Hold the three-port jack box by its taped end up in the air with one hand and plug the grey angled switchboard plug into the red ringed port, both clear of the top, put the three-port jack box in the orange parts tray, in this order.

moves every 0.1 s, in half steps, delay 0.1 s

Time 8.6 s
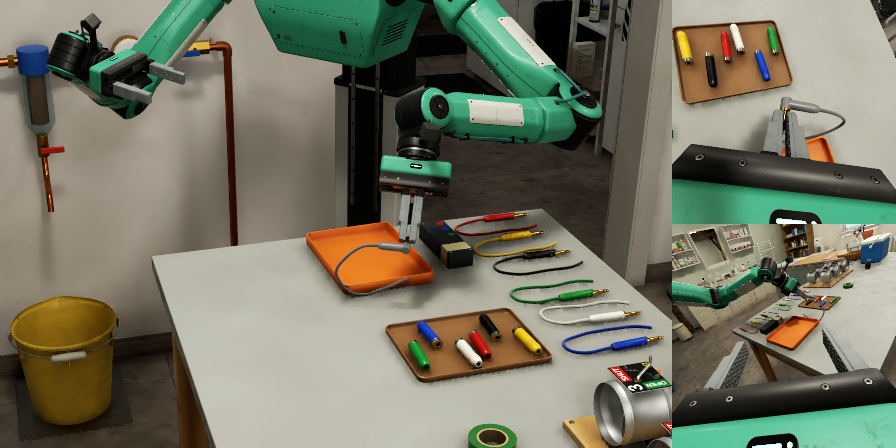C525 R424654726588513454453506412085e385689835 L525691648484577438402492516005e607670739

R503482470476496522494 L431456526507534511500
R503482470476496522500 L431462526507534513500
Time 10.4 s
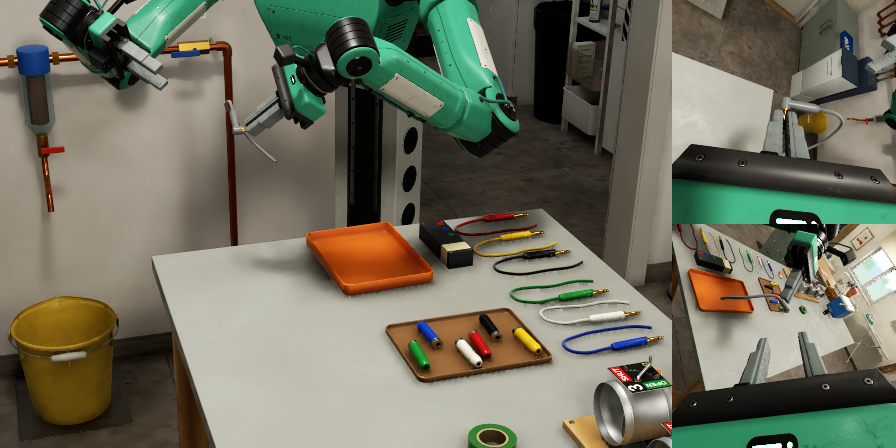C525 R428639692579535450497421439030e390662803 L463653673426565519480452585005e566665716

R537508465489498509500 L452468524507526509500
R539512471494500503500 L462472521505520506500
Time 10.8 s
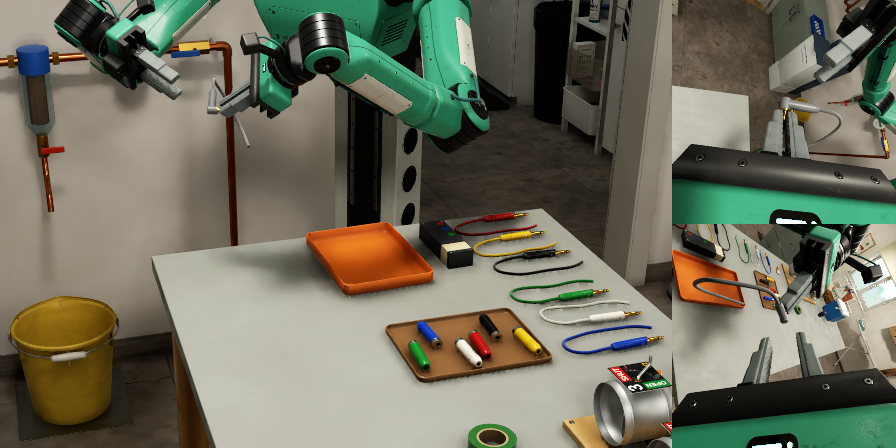C525 R436641684578536448502416445030e395659798 L453647677427559536499447585005e552662714

R517504491 L481486512502510502500
R508504497 L491492507
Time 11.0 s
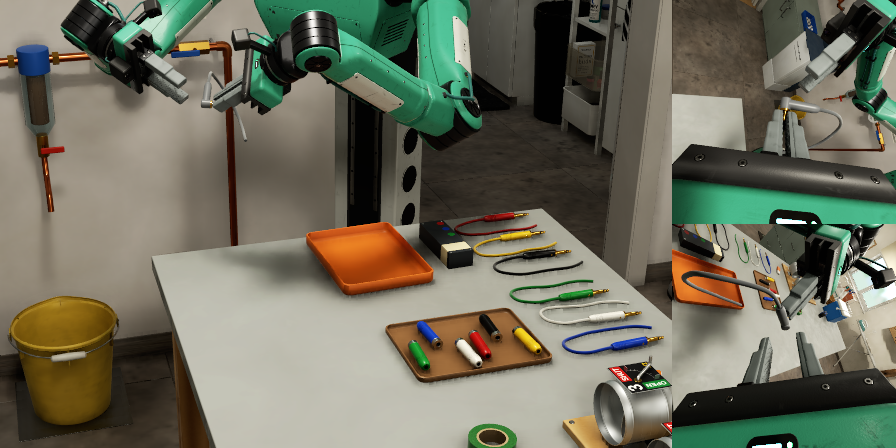C525 R438642682578536448502416445030e397659796 L451645678429558540504447584005e549660713

R504500502 L497496506500502502500
hold
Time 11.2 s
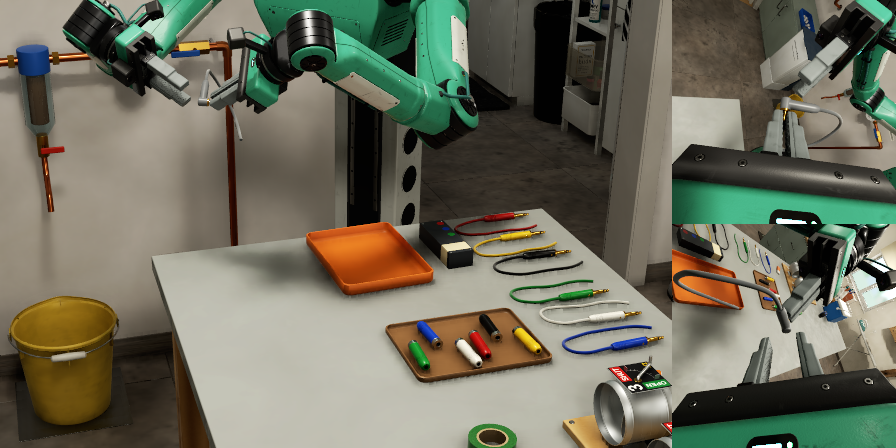C525 R439642682578536448502416445030e398659796 L450645678429557541505446584005e547660713

L500498504500500500500
hold
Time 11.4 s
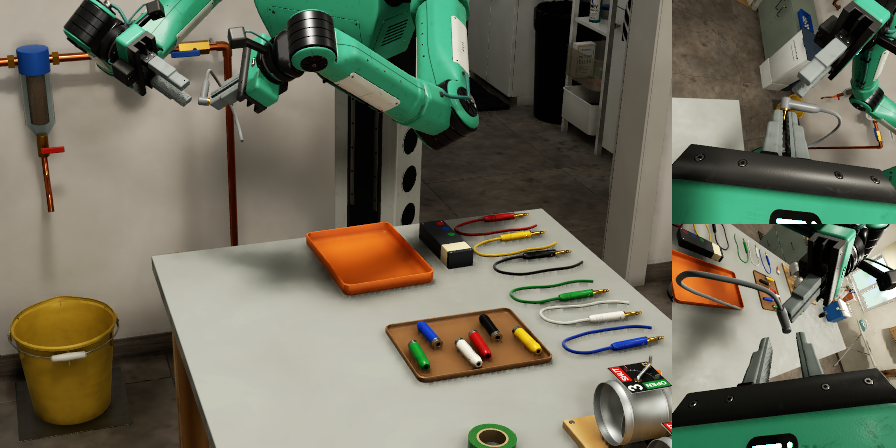C525 R439642682578536448502416445030e398659796 L450645678429557541505446584005e548660713

hold
R497498506
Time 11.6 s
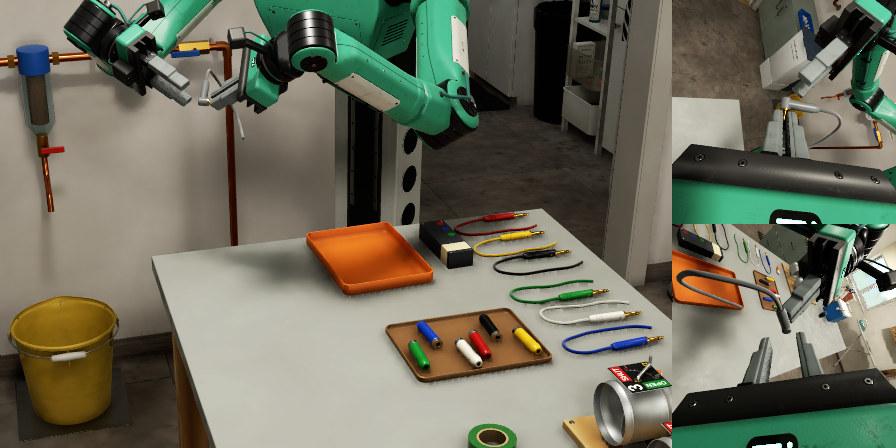C525 R439642682578536448502416445030e398659796 L450645678429557541505446584005e547660713

R497496508 L500498504
hold
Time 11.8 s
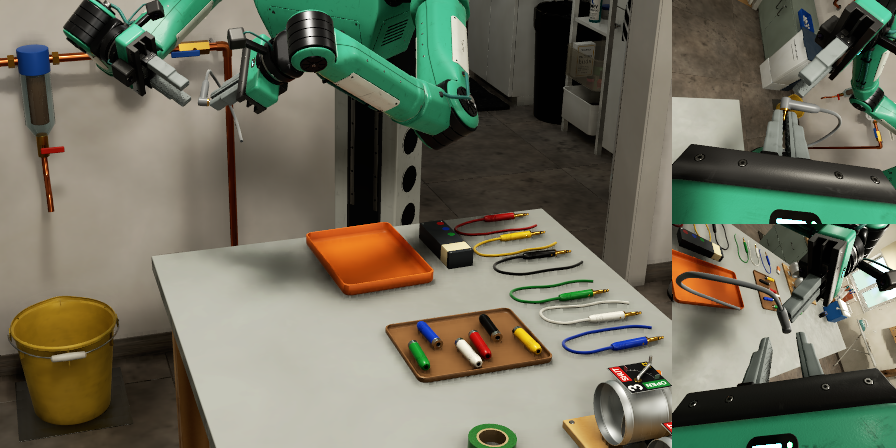C525 R439642682578536448502416445030e398659796 L450645678429557541505446584005e547660713

hold
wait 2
R510498497
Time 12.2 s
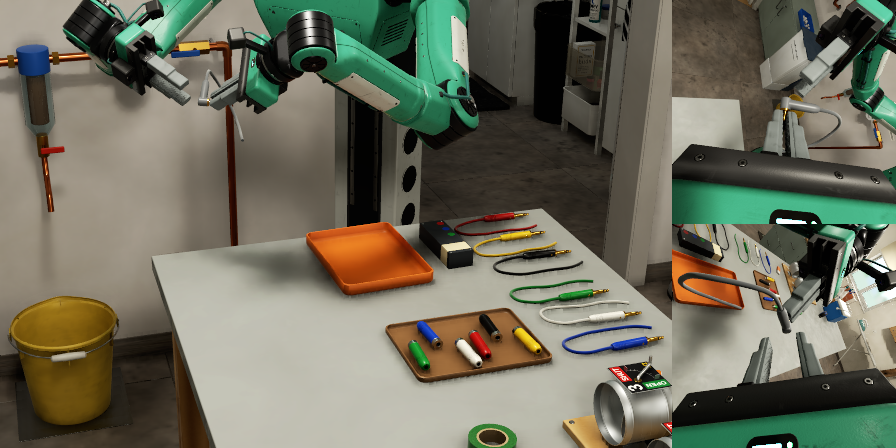C525 R439642682578536448502416445030e397659796 L450645678429557541505446584005e547660713

R519500490500500502497
R523502486
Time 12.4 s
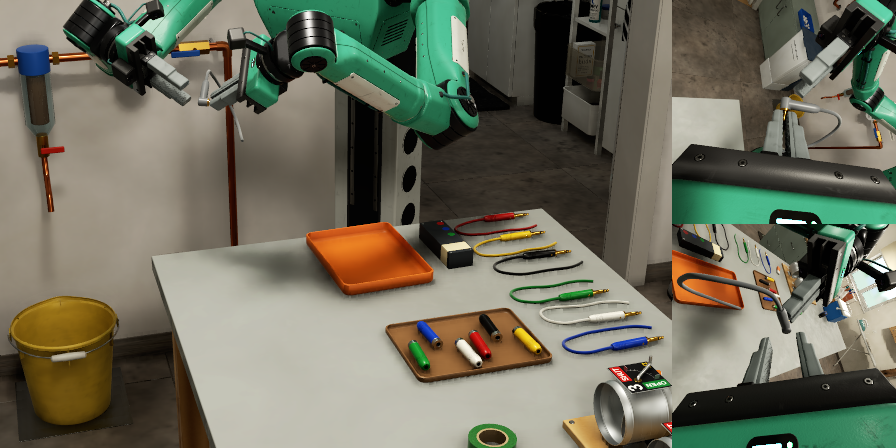C525 R440642682578536448502416445030e398659796 L450645678429557541505446584005e547660713

R523504486498498502496
R521506488
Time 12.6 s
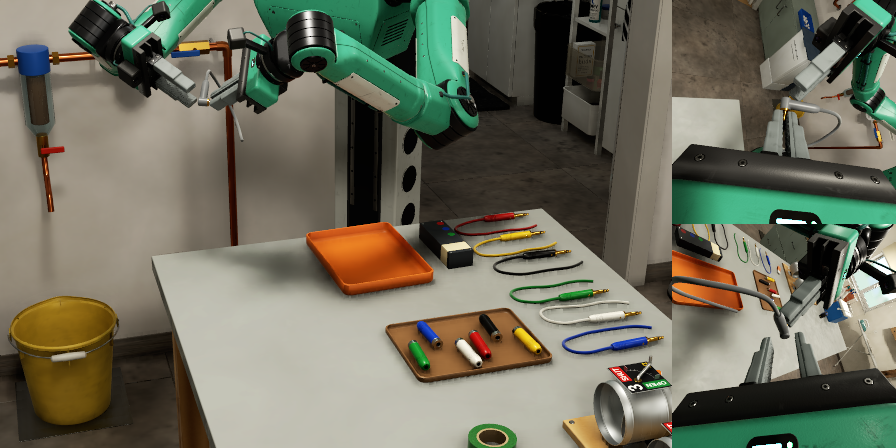C525 R442643680578537449503417445027e400658794 L450645678429557541505446584005e548660713

R517504491500500500497
R512504495
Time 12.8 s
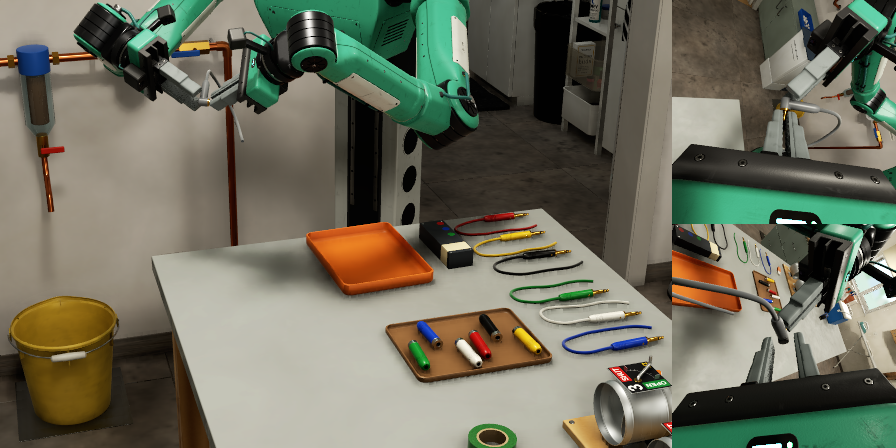C525 R445644678578537449504416446025e402657793 L450645678429557541505446584005e548660713

R510502499
R506500501
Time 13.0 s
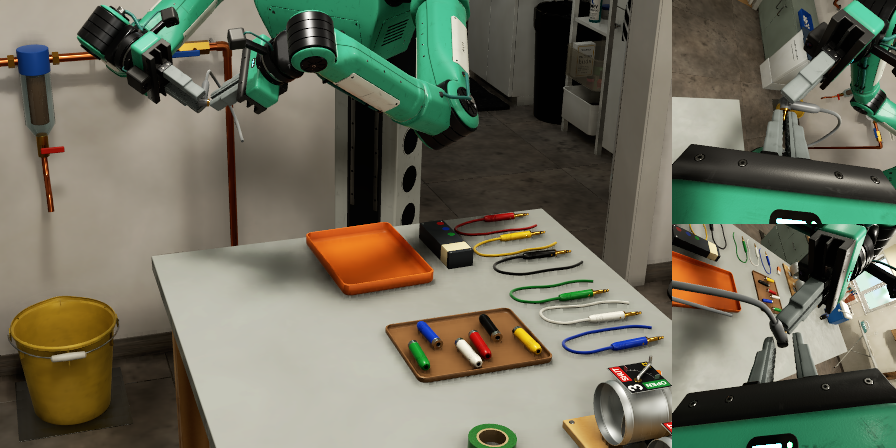C525 R446644677578537449504416445022e403657792 L450645678429557541505446584005e547660713

hold
hold
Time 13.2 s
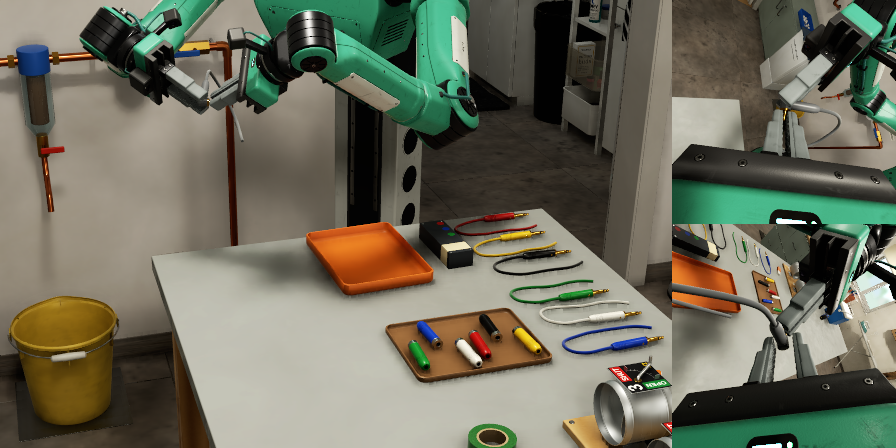C525 R447645677578537449504416445022e403657792 L450645678429557541505446584005e547660713

R500498504500500500478
hold
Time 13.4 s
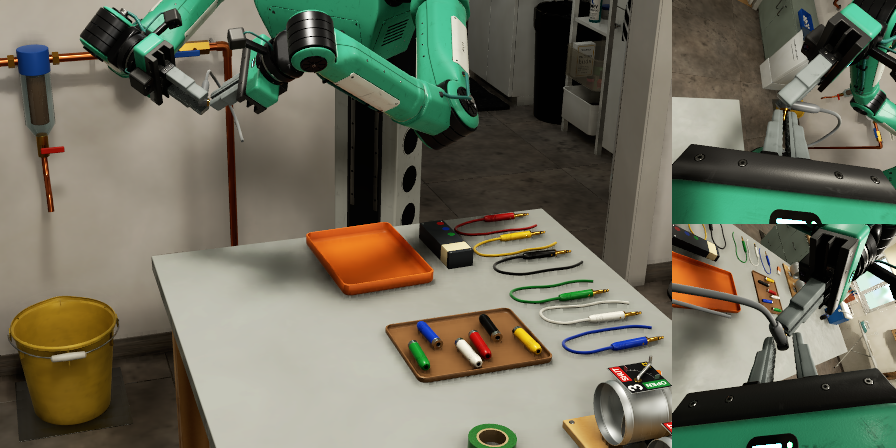C525 R447645676578537449504416445022e403657792 L450645678429557541505446584005e547660713

hold
R500496504
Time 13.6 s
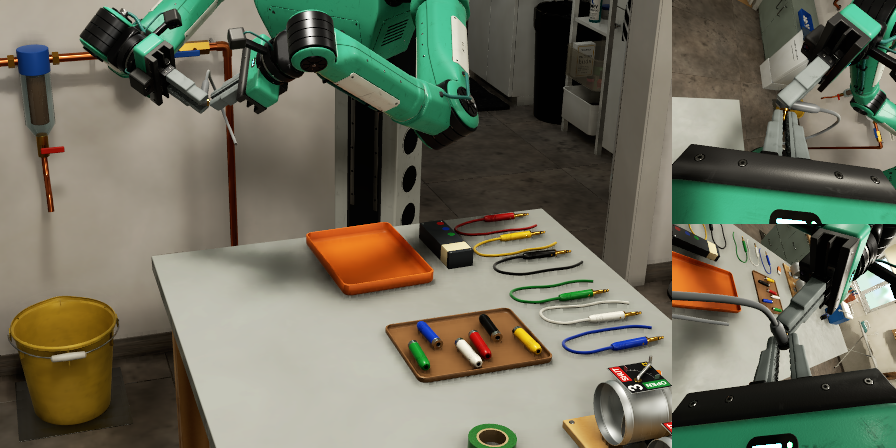C525 R447645676578537449504417445012e403657792 L450645678429557541505446584005e547660713

hold
hold
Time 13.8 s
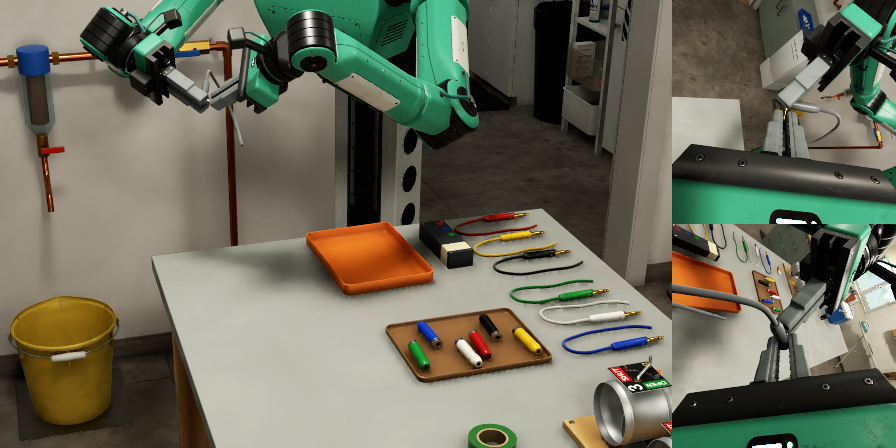C525 R447645676578537449504417445012e403657792 L450645678429557541505446584005e547660713

hold
hold
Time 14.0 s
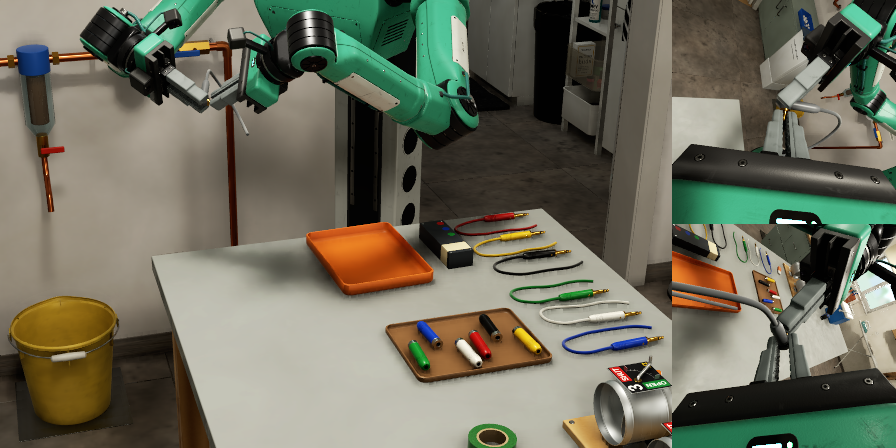C525 R447645676578537449504417445012e403657792 L450645678429557541505446584005e547660713

hold
hold
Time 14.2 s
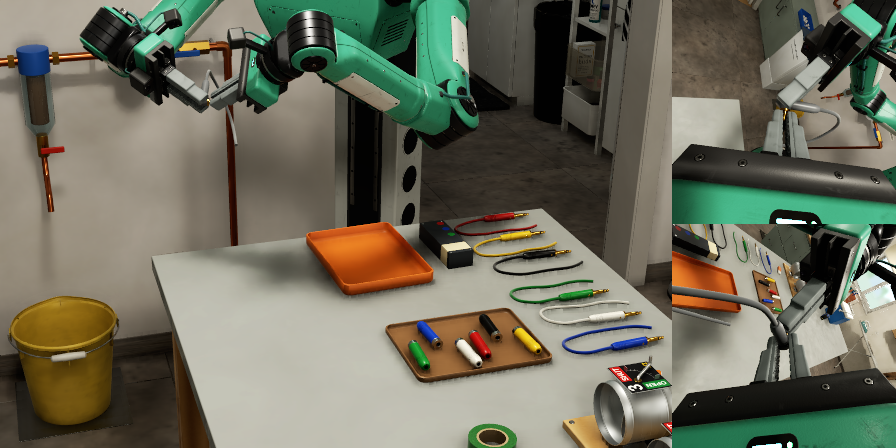C525 R447645676578537449504417445012e403657792 L450645678429557541505446584005e547660713

hold
hold
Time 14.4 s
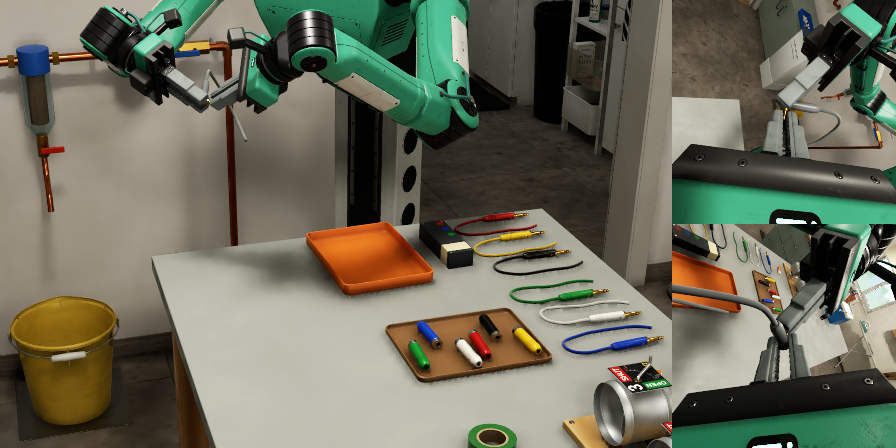C525 R447645676578537449504417445012e403657792 L450645678429557541505446584005e547660713

hold
hold
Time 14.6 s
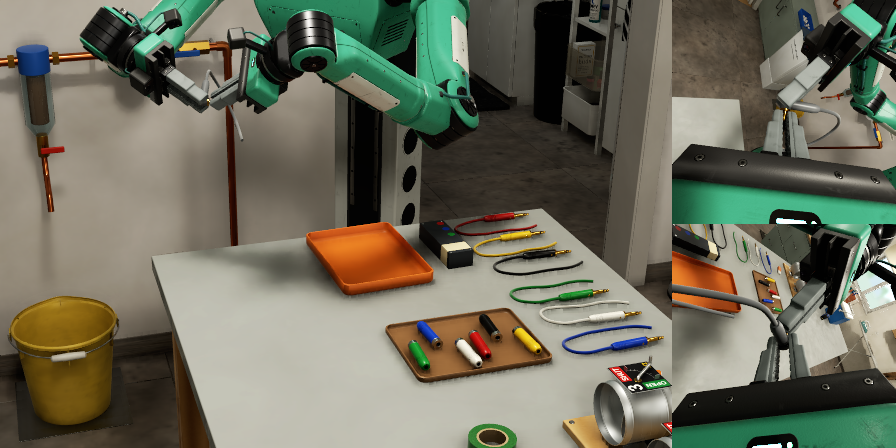C525 R447645676578537449504417445012e403657792 L450645678429557541505446584005e547660713

hold
hold
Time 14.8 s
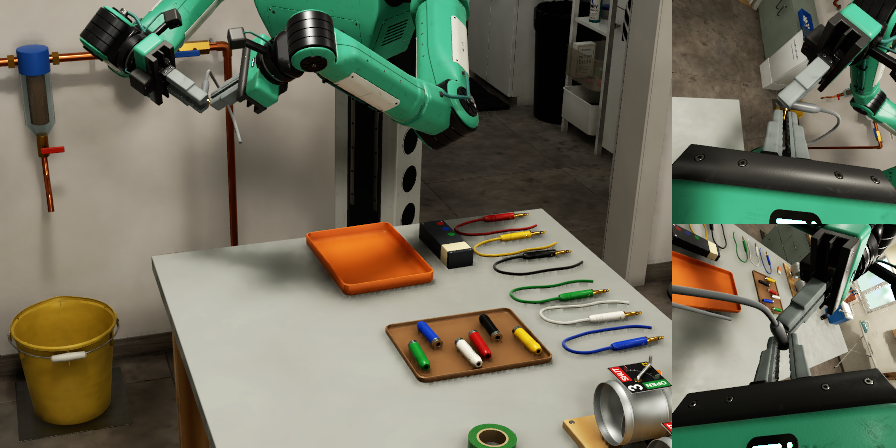C525 R447645676578537449504417445012e403657792 L450645678429557541505446584005e547660713

hold
hold
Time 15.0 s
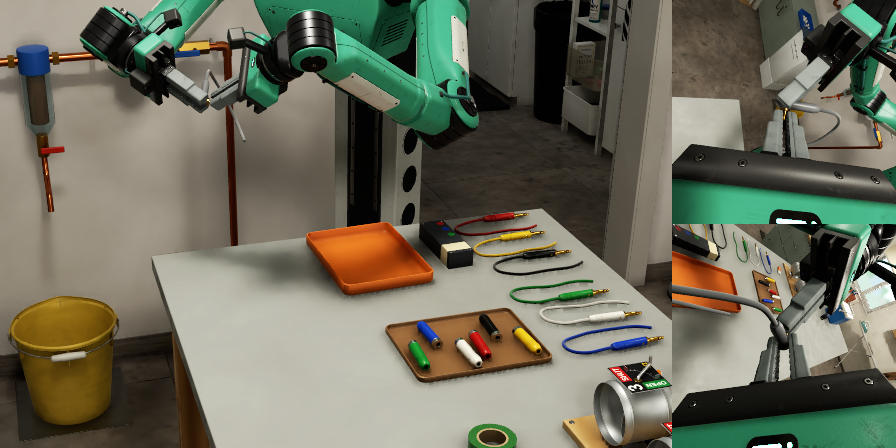C525 R447645676578537449504417445012e403657792 L450645678429557541505446584005e547660713

hold
hold
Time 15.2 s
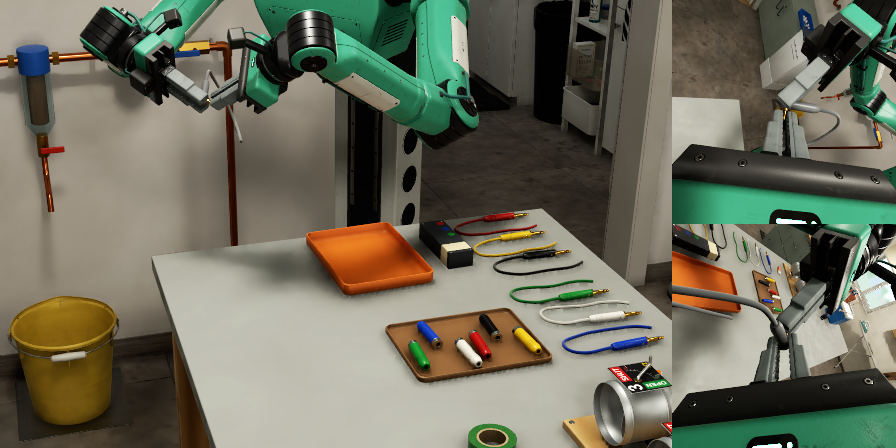C525 R447645676578537449504417445012e403657792 L450645678429557541505446584005e547660713

L500498504500500500511
hold
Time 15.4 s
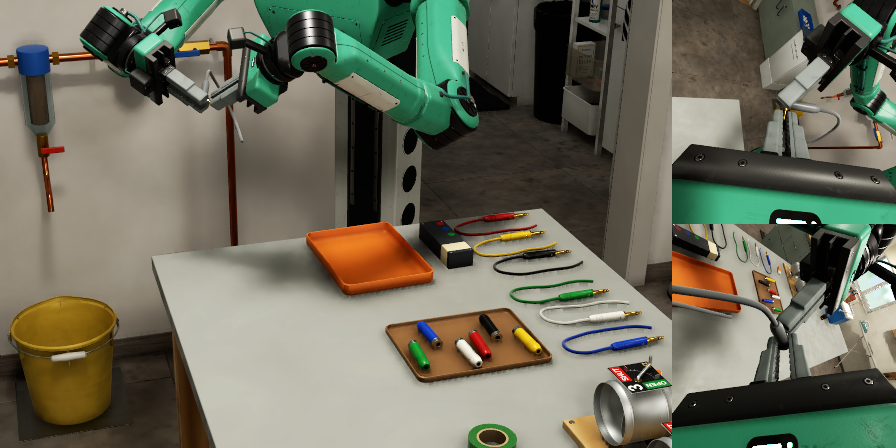C525 R447645676578537449504417445012e403657792 L450645678429557541505446584005e547660713

hold
hold
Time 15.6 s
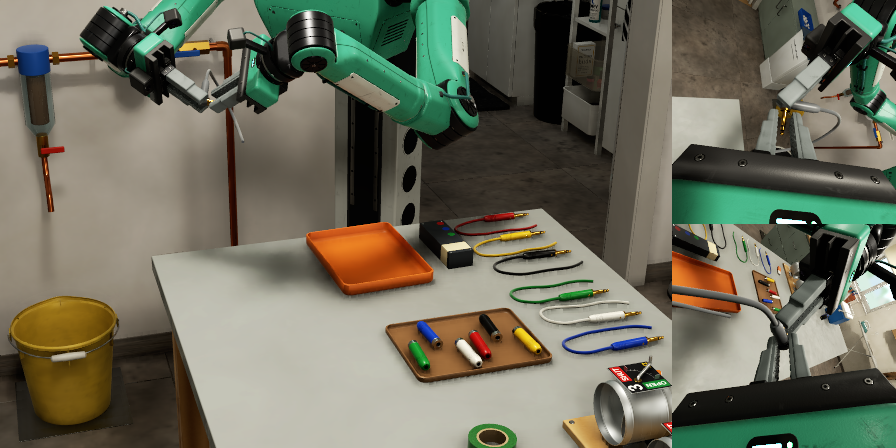C525 R447645676578537449504416445012e403657792 L450645678429557541505446584016e547660713

L504494500
L519482494
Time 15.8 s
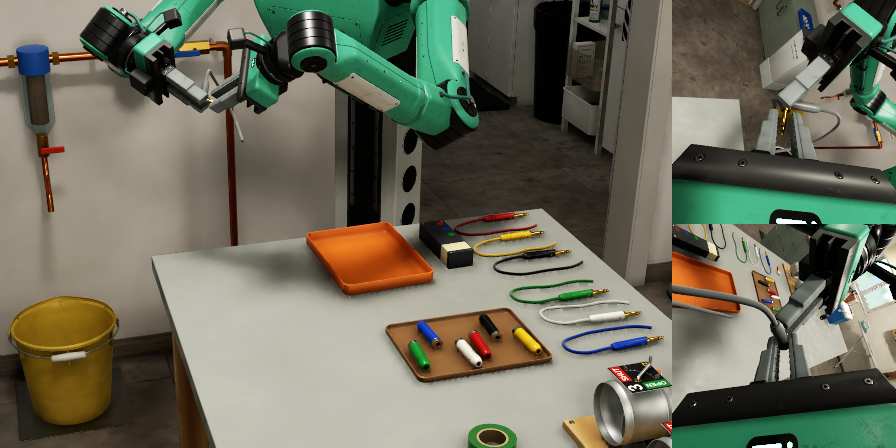C525 R447645676578537449504416445012e403657792 L450645678429557541505446584016e547660713

L537476487498502500500
L561480485496508502500
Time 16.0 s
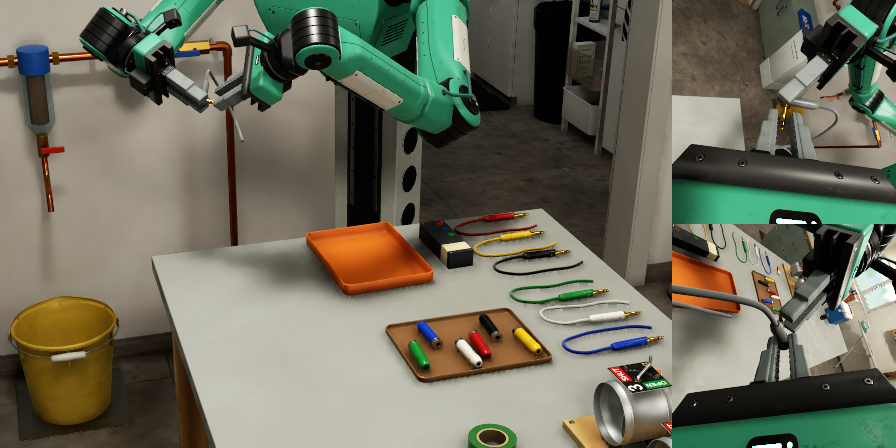C525 R447645676578537449504416445012e403657792 L453643677429557541505446584016e548659712

L581496489492516503500
L595520496488524505500e564490500
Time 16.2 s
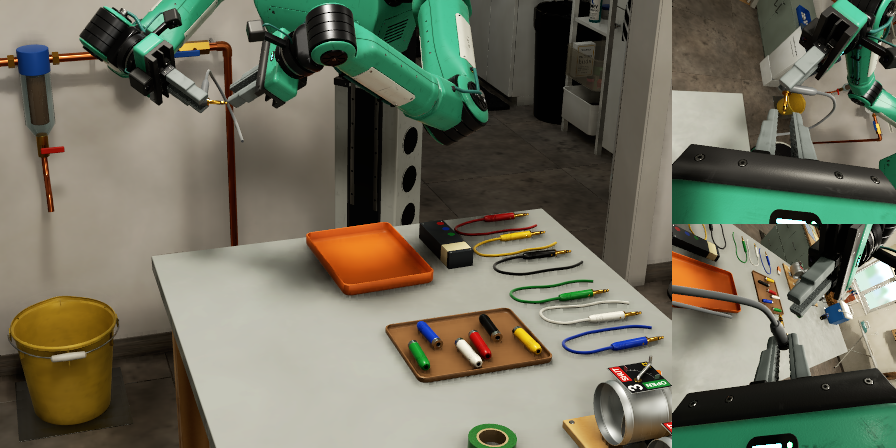C525 R447645676578537449504416445012e403657792 L460642675430557543509448585016e552657712

R499498506500502500500 L598538504484530505506e584484501
R501498508504504496500 L600548509482532504500e586482505
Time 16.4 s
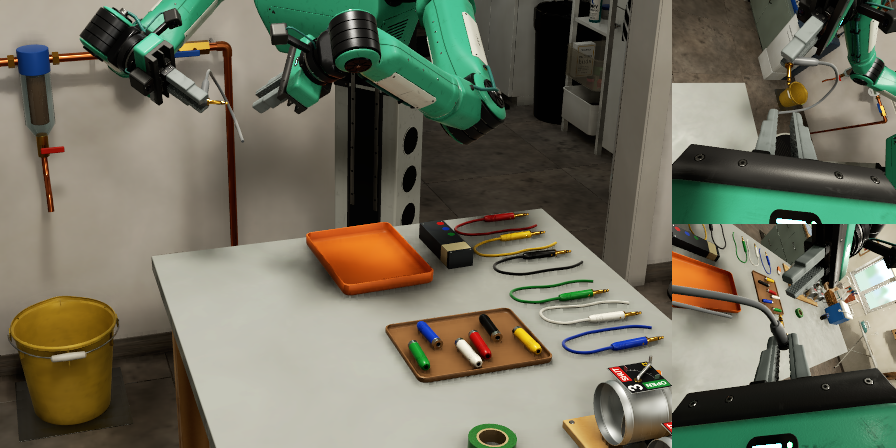C525 R447645676578537449504416445012e403657792 L471645674433558546518453586016e559657712

R503498508511508491500 L599552513484534505510e577486511
R505500510515512485500 L597552512484534505500e573482512
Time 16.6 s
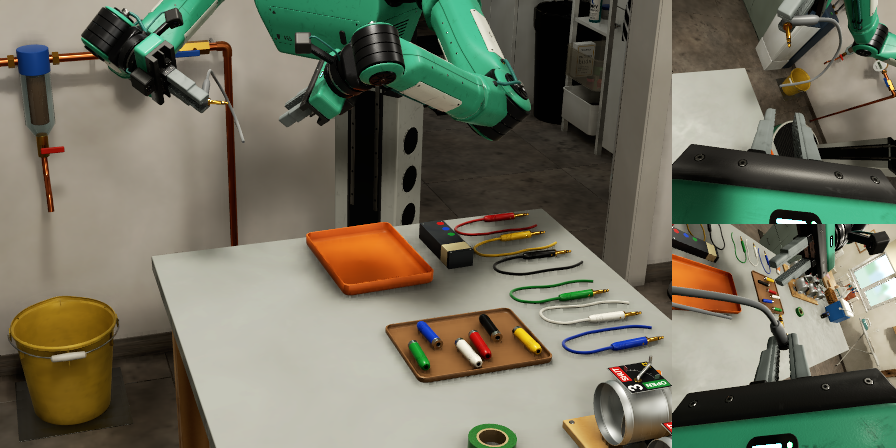C525 R447645677577537448501418443012e403658792 L482651675438560550530459586027e569655713

R505504512519516484500 L597554512484534505505e571476512
R505502514522518482500e505524508 L597552510482534504500e567474514
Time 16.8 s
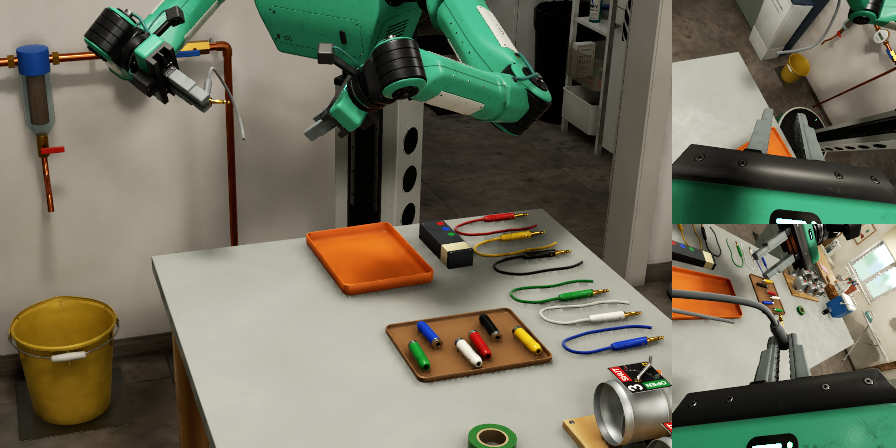C525 R448645678577536447493422438012e403659793 L493657676443562554541465584032e578653715

R507500515522518480500 L597552510482534504506e559476515
R509504515522518478500 L597554510484534505500e553478517
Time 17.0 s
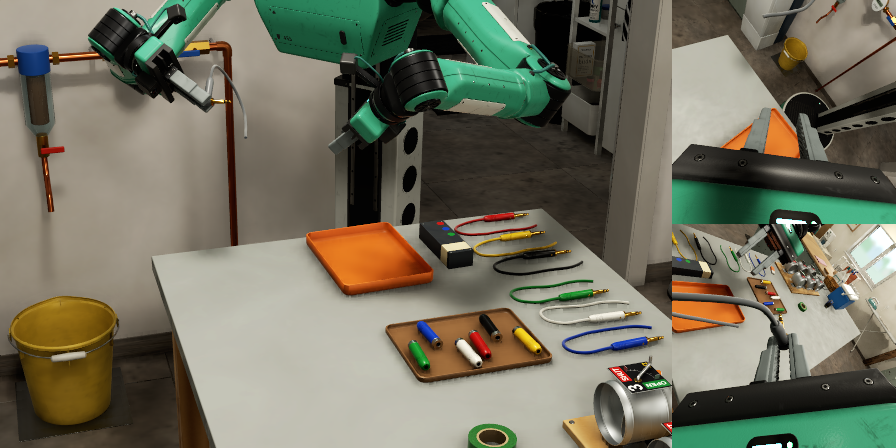C525 R449646679575535445484428432012e402662795 L503663677449565556553471580038e587651716

R507504515524518478500 L597554510484534503505e551476518
R507504515524520480500 L598554508482532502500
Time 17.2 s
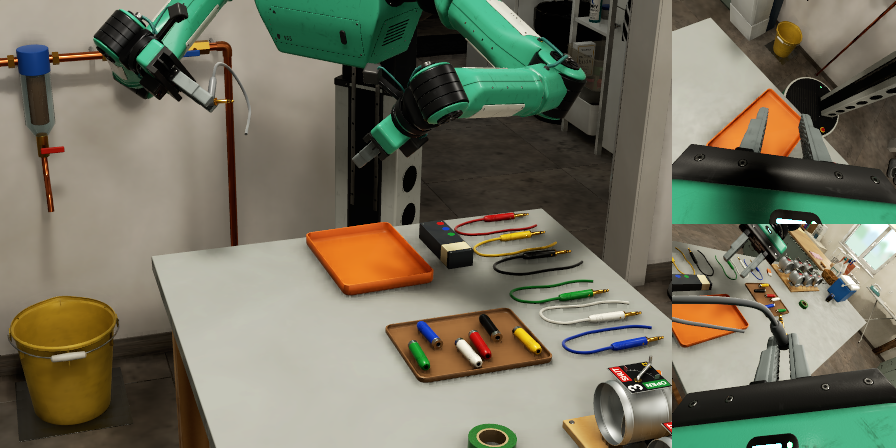C525 R450646680574534442473436428012e403665796 L514669678455567559563477574043e593648719

R507502515524520480500 L598554508482532504506
R509502515524518480500 L600554509484534505500
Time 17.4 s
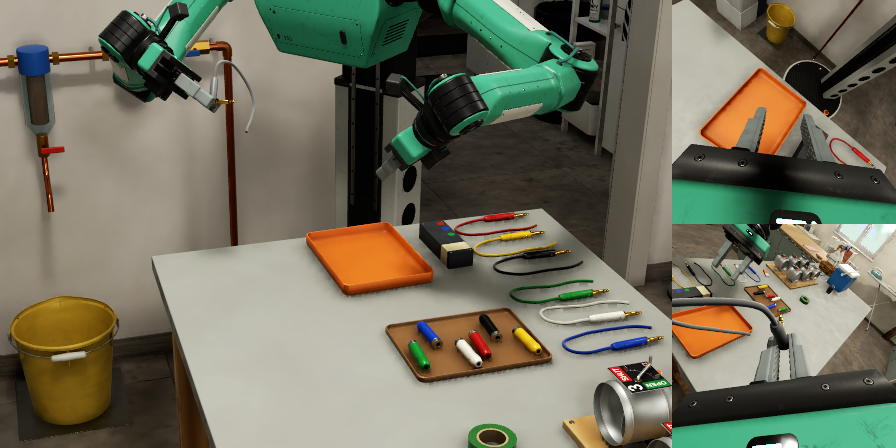C525 R450647681572534440463446424012e402667798 L525676678461571559572483568049e600646721

R507504515524518478500 L598554508484534505505
R507504515524518478500 L591558510482534504500
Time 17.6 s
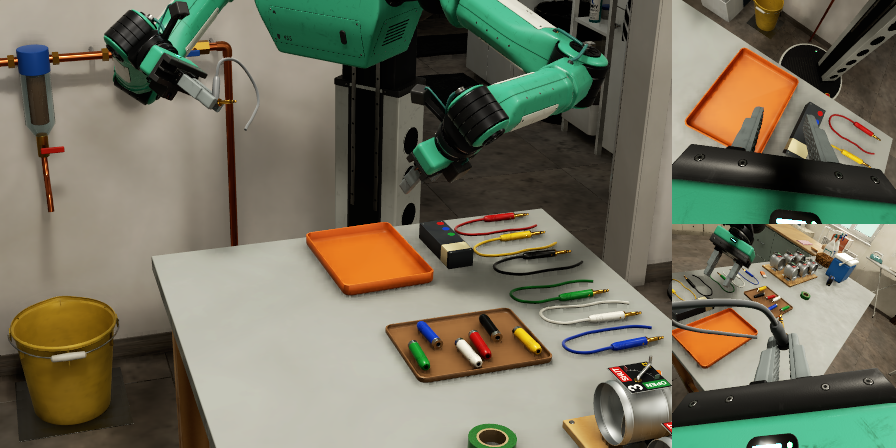C525 R451648682571535439454456423012e402669799 L536682679467574559580488559054e605645724

R505504514522518480500 L577564513482532504506
R505502514519516484500 L557570517486530503500
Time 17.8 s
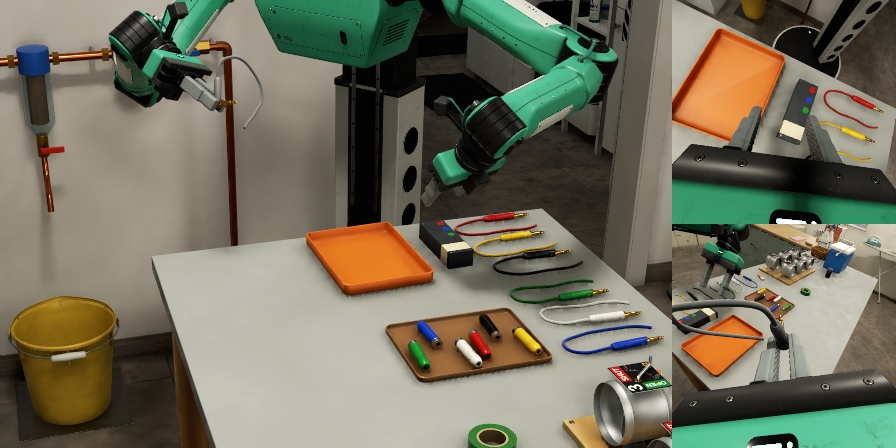C525 R452648684569535437446467423012e402671800 L546689680473577558587494549060e609644727

R505502512517514485500 L534570519488524501500
R505502510515512487500 L512562519490518501500
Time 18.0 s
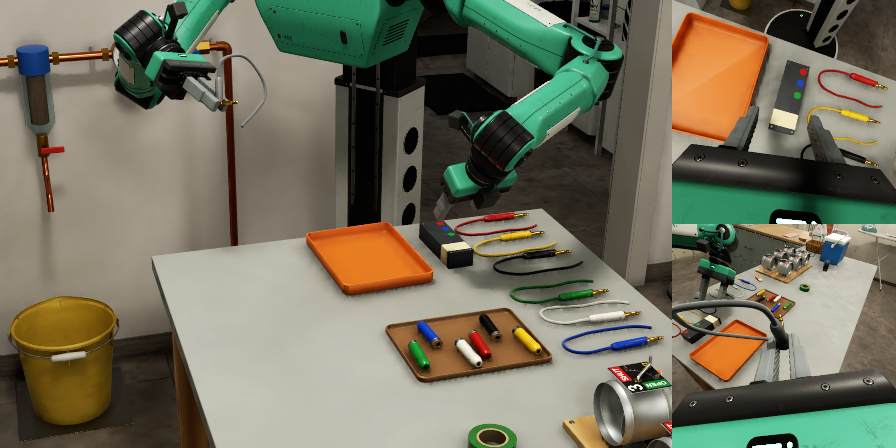C525 R453649685568535435439476424012e402672801 L551697682478579557592497540060e612644730

R503500510513510489500 L500550518492512501500
R501500508509508493500 L495536516496508502500
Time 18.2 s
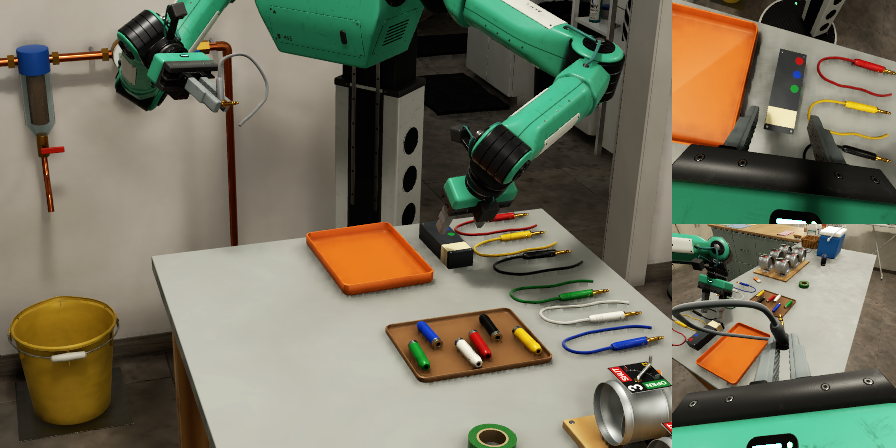C525 R453649686566536434435483426012e402673802 L552704683481581555594499534060e613645731

R501500506505504494500 L495524510498506500503
R502498504 L497510506498502500500
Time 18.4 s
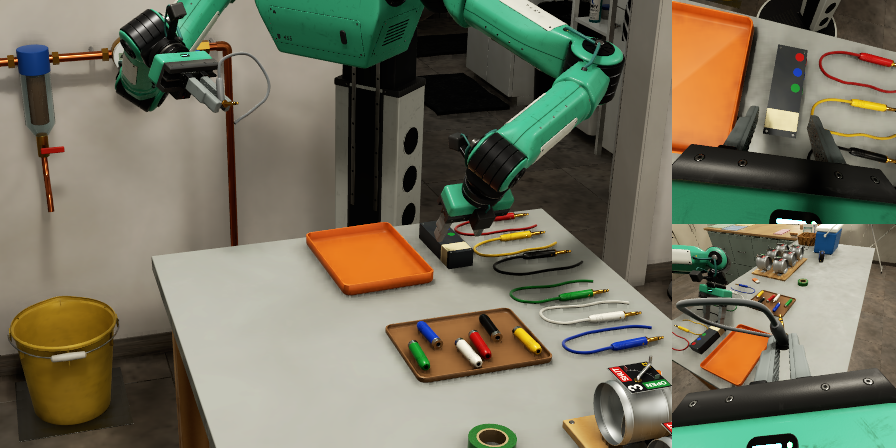C525 R453649686566536434433487427012e402674802 L551707685482581555595500532060e614646732

L500500504
R500496504500500500500
